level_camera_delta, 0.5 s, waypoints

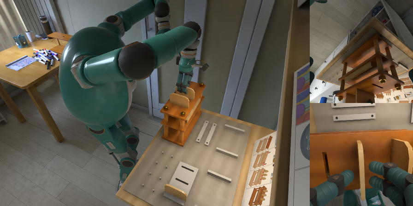R 104 516 678, -4 100 -7, -48 -8 -87, 20, tips 0 -19 145, 12 18 146, -12 18 147. L 43 503 900, 10 87 -49, 99 -3 15, 126, tips 0 75 145, 12 -74 146, -12 -74 147. Base. Camera 753, -3 66 75, 100 5 0

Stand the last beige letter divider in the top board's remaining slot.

R490458448500500499500t500500501i500500501m500500500 L500500500t500500500i500500500m500500500 B500500500
